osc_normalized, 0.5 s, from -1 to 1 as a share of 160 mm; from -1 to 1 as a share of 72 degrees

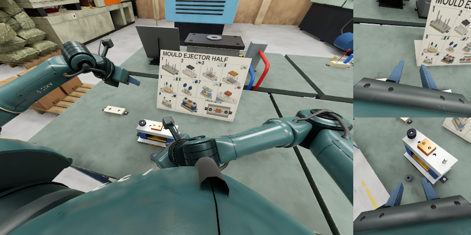R 274 105 953, 30 54 -79, 86 -51 -2, 48. L 511 305 1058, 68 -19 -71, -27 -96 0, 42. Base. Head 13 48. Camera 106 17 1338, 65 15 -75, 22 -98 0

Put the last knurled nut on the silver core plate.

[-0.051, 0.100, -0.133, -0.004, 0.004, 0.005, 0.13, 0.000, 0.000, 0.000, 0.000, 0.000, 0.000, 0.23, 0.000, 0.000, 0.000, 0.000, 0.000]
